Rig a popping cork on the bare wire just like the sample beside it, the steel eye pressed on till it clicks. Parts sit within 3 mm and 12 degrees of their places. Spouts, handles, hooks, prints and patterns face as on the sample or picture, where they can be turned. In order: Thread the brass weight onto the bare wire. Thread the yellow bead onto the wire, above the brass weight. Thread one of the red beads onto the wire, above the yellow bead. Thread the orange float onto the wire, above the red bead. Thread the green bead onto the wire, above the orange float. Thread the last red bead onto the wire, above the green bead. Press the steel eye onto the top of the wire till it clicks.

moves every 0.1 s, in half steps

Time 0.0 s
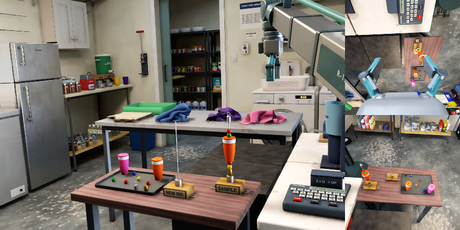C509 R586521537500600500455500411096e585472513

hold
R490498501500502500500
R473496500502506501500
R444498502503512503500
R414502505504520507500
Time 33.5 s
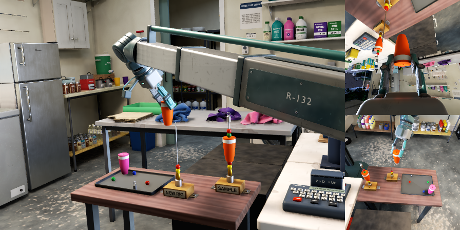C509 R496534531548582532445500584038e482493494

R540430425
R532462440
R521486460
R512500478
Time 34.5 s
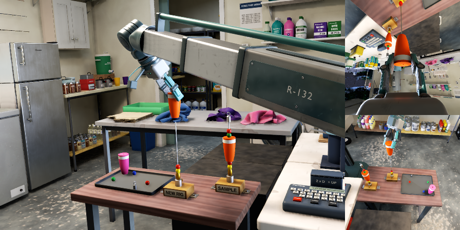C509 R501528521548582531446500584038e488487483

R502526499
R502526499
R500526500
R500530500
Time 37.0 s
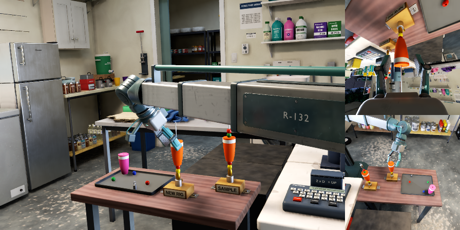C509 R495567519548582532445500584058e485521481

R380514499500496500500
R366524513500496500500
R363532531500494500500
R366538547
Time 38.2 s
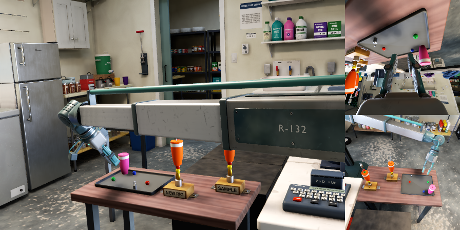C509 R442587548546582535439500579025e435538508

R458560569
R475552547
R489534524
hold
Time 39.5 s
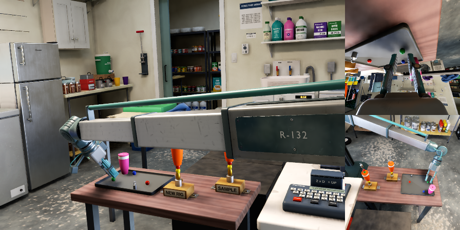C509 R440602557545582536438500579025e431552518

R503522503
R501516502
hold
hold
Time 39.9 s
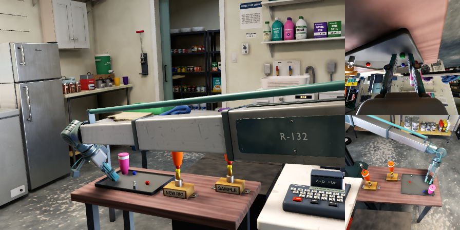C509 R440605557545582536438500579025e431555519

R500500500500500500484
hold
hold
hold
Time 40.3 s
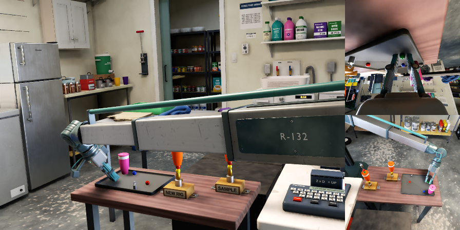C509 R440605557545582536438500579015e431555519

hold
hold
hold
R500500500500500500496
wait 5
R505486496
R514466492
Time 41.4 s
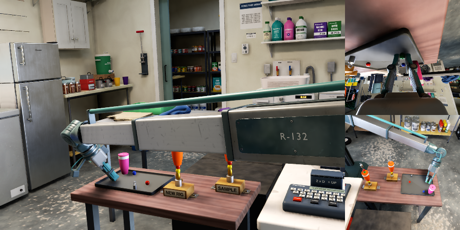C509 R440604557545582536438500579013e431554518

R532440480
R550420470
R567404459
R580394453
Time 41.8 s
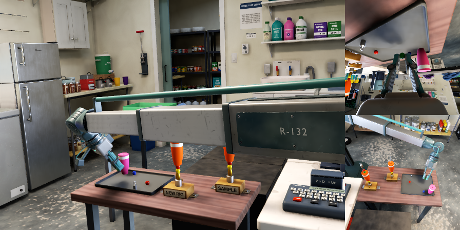C509 R448592552545582536438500578013e438545514

R588392446
R590392446
R591396443
R593396443
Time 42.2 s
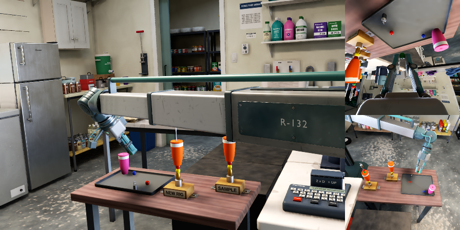C509 R462575544545582536438500578013e451529506

R595398442
R597398441
R599402441
R599404441
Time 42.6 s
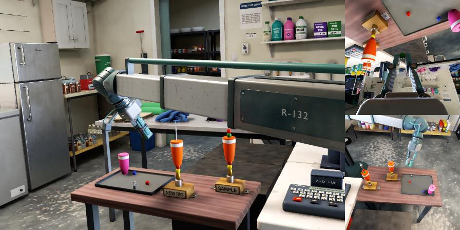C509 R477559535545582536438500578013e466515496

R599406441
R600408438
R595416442
R588430446
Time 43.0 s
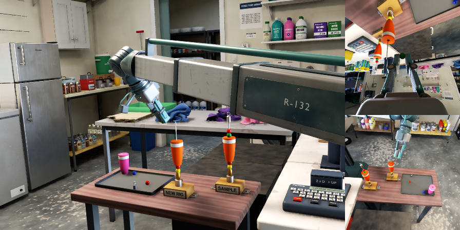C509 R493545526545582536438500578013e481502486

R569456458
R550478470
R530494483
hold
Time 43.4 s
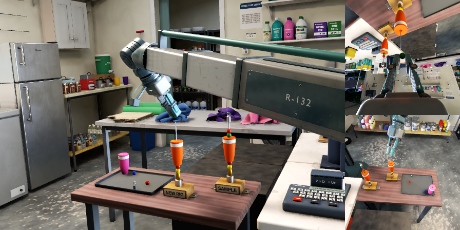C509 R501541521545582536438500579013e489498481

hold
hold
hold
R500510500
R502518499
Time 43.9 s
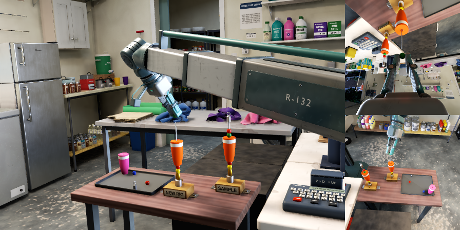C509 R501541521545582536438500579013e490498480

R502524499
R500524500
R500524500
R500526500
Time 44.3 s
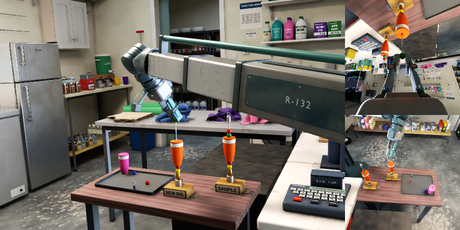C509 R501545521545582536438500579013e490501480

R500536500
R500550500
R500562500
R500568500
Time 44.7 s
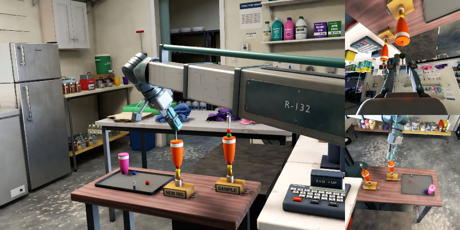C509 R501553521545582536438500579013e490507480

R500558500
R500546500500500500512
R500528500
hold
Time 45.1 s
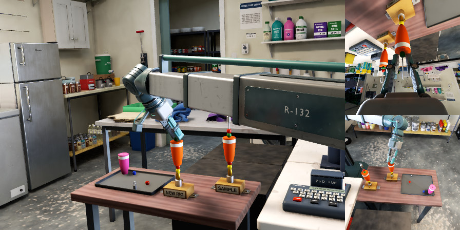C509 R501560521545582536438500579023e490514480

hold
hold
hold
R487498491
R470500484
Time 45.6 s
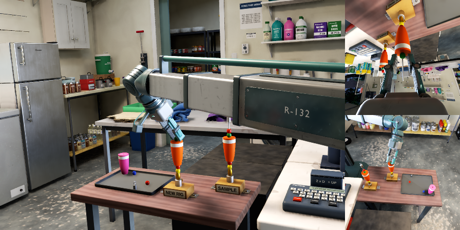C509 R501560520545582536438500579025e490515480

R442506482
R421520488
R409542511
R406562535
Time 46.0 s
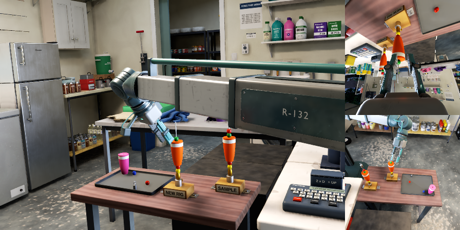C509 R491562518545582536438500579025e481517479

R413580558
R423590571
R434598580
R446602583
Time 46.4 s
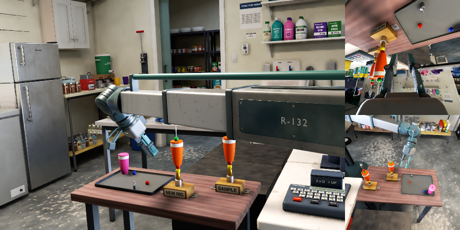C509 R478576528546582535438500579025e468528489

R457600578
R466596567
R477580549
R486562531
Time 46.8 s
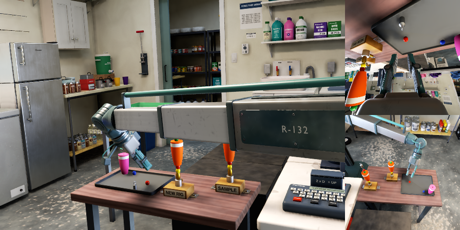C509 R472591539546582535438500579025e462542500

R494538514
hold
hold
hold
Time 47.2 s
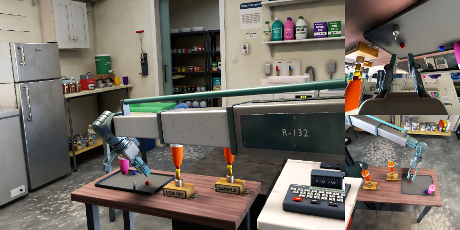C509 R471596541545582536438500579025e461546502

hold
R503512503
R509524508
R512536511
R514542511
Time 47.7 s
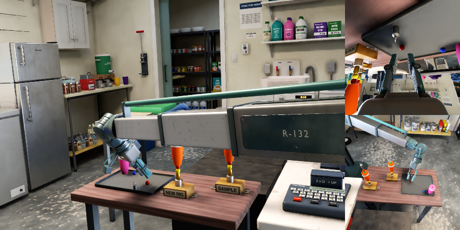C509 R472598542545582536438500579025e462549502

R511540507
R507534504
R505522503
R502514501
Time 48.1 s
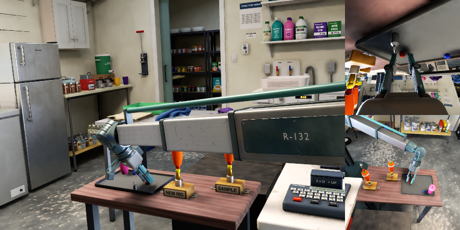C509 R473604543545582536438500579025e463554503

hold
hold
R500500500500500500484
R500500500
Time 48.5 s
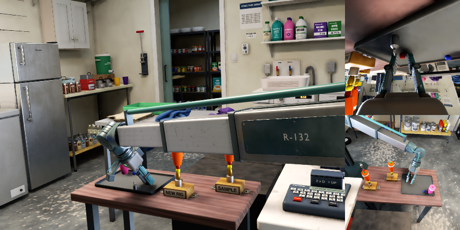C509 R473605543545582536438500579025e463554503

hold
hold
hold
hold
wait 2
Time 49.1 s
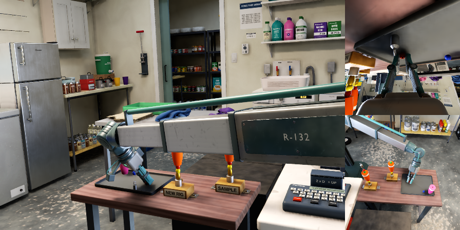C509 R473605543545582536438500579013e463554503

R500484500
R502466499
R505436496
R510410491500498500500
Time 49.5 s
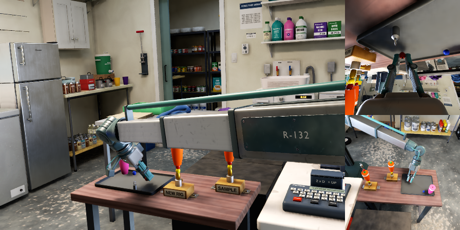C509 R474599543545582536438500579013e463551503

R517388487
R525376480500496500500
R534370473500494500500
R540368467500494500500
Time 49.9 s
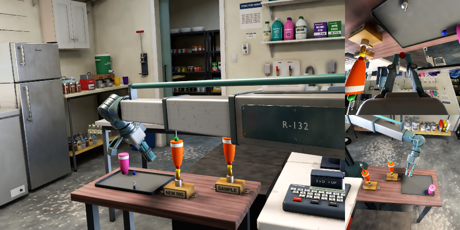C509 R478580540544582537436500577013e467534500

R545370463500494500500
R550374460500494500500
R556378456500494500500
R560382450500494500500
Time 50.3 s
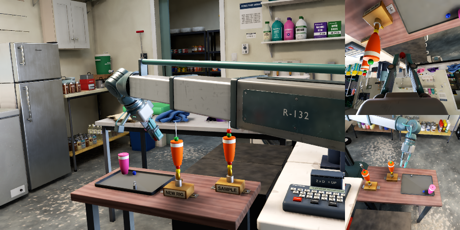C509 R486560533542582538434500575013e476516493

R565386447499494498500
R567394444
R565410447
R559430453
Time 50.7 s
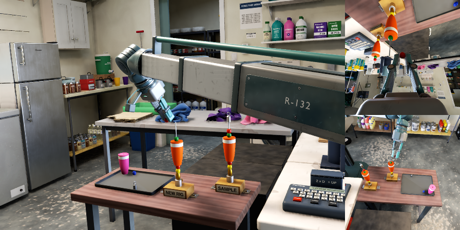C509 R496544525542582539432500573013e486502484

R547460463
R532484476
R519500486
hold
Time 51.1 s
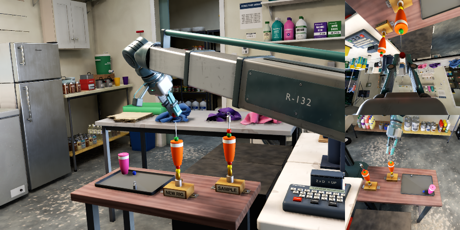C509 R501540521542582539432500573013e492498479

hold
hold
hold
R501510502
R502518501
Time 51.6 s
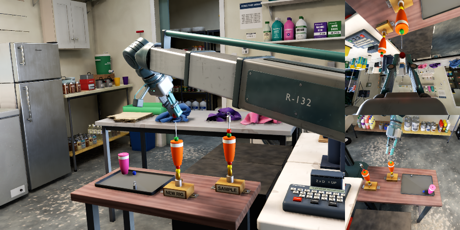C509 R501541521542582539432500573013e492498479

R502524501
R502524501
R500528500
R500534500
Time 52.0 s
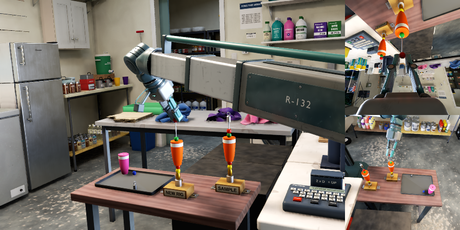C509 R502545521542582539432500573013e492501479

R500548500
R500558500
R500558500
R500548500501498502512
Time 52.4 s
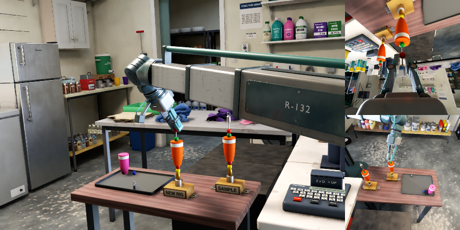C509 R502554521542582539432500573013e492508479

R500530500
hold
R500506500500500500500
hold
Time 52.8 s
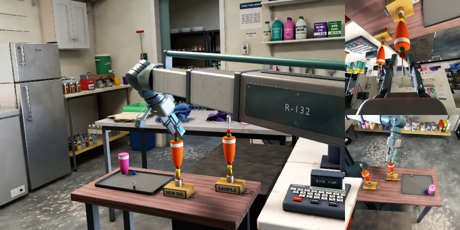C509 R502556521542582539431500573025e493512478

hold
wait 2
R489498491
R473498481
R446504474493500506500
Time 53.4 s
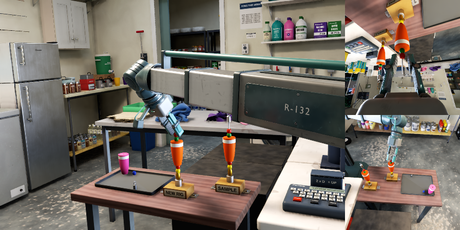C509 R499556519542582539432500573025e491512477

R425514474488500514500
R411532487480500523500
R406546501473500529500
R411558516470500532500
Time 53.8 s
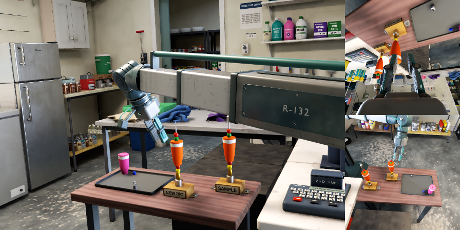C509 R486561517532590530432500573025e484512479

R419562529469500535500
R426568537467500535500
R432572544467500535500
R434582551467500535500
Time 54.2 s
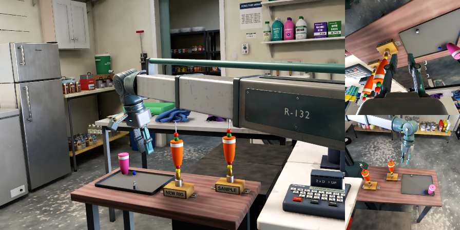C509 R474572523515598513432500573025e481516493

R437588555471500534500
R445590552476500526500
R453588545484500517500
R468574533
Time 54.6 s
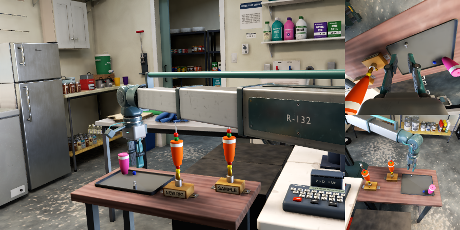C509 R466586531501600500432501573025e479527509

R479558521497500505500
R491534511
hold
hold
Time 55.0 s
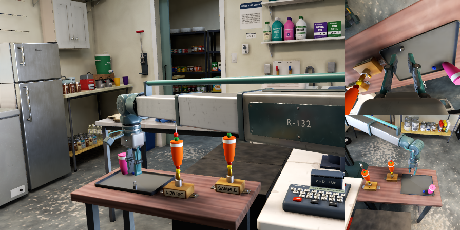C509 R464592533500600500432500573025e478533512

R500502500
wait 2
R500512500
R500524500500502500500
R500538500500504500500
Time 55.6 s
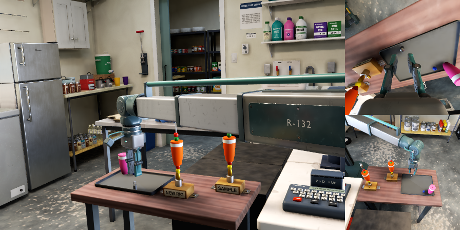C509 R464593533500600500432500573025e478535512

R500542500
R502540499500504500500
R502534499500504500500
R500522500
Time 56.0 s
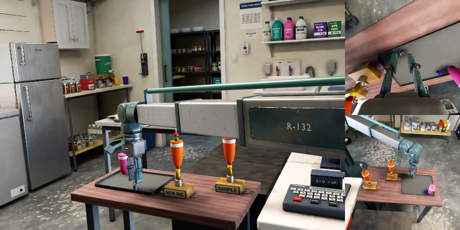C509 R464599533500600500433500575025e478540512

R500514500
hold
hold
hold
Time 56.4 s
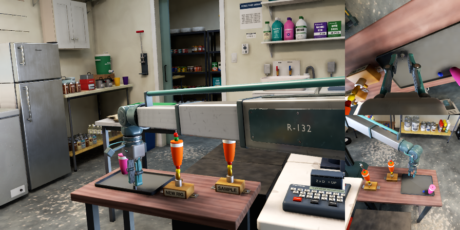C509 R464601533500600500434500575025e478542512

R500500500500500500474
hold
hold
hold
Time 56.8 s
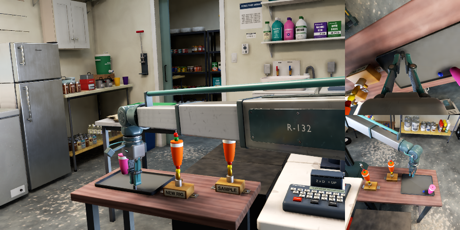C509 R464601533500600500434500575005e478542512

hold
hold
hold
hold
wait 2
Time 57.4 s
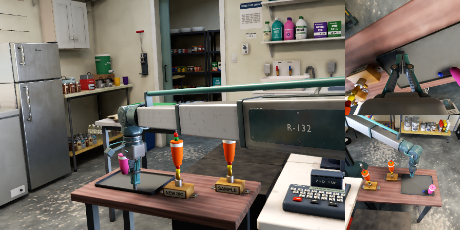C509 R464601533500600500434500575001e478542512

R500484500
R502464499500502500500
R504434499500510500500
R508412498500520500500
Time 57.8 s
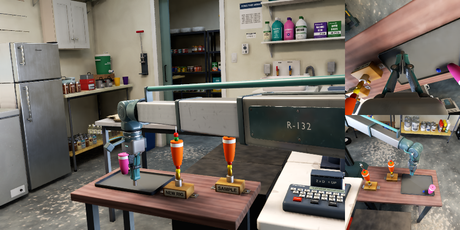C509 R464595533500600500436500577001e478538512

R511398497500532500500
R515396493500540500500
R517400493500546500500
R520406492500550500500
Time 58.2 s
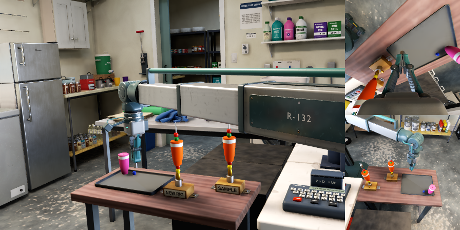C509 R467579532500600500454500589001e480524511

R522412491500552500500
R527416492500552500500
R528422489498550501500
R530424489498550501500
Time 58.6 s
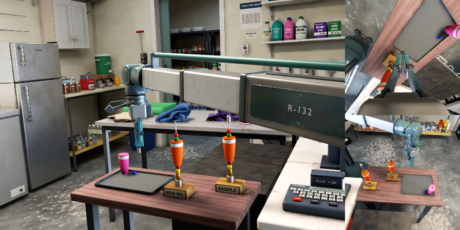C509 R471566531500600500480500598001e484512509

R534426488498550501500
R536426487500550500500
R542428485500550500500
R545428484500550500500
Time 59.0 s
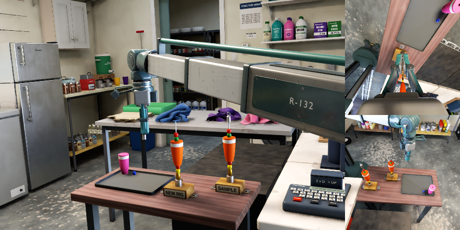C509 R476554529500600500507500600001e489502507

R551428482500550500500
R559428480500550500500
R570426477499550498500
R582426473499546498500
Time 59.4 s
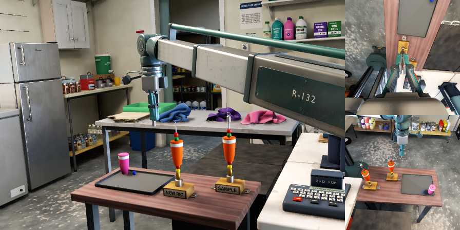C509 R486543525500600500534500594001e497492504

R591436470500534500500
R593452470
R576478475
R553500482
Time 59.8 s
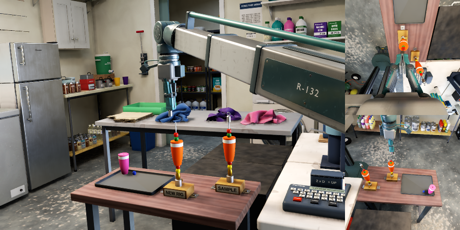C509 R499536521499600500545500590001e510485499

R529508491
R513508496499500498500
hold
hold
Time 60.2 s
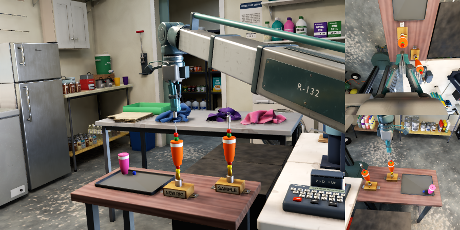C509 R502537520500600500545500589001e513486498

hold
R500510500
R500520500
R502524501
R501524502
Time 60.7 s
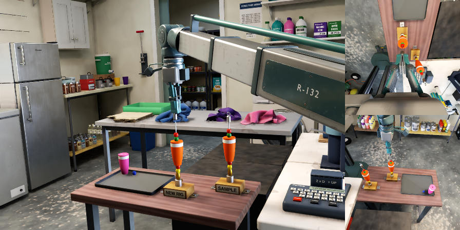C509 R502539520500600500545500589001e513487498

R500522500
R500520500
hold
hold
